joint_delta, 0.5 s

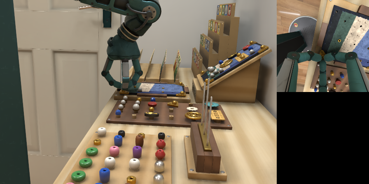R joints 17 -14 88 20 -109 30, 219 -5 19, 0 0 -100, 69 -73 0, 9, tips 0 -13 134, 11 6 135, -10 6 135. Torso joints 827. Base. Camera -111 -777 248, 42 86 -27, 90 -44 2

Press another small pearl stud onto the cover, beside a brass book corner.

R506466576326460234509t500496502i504503501m496502501
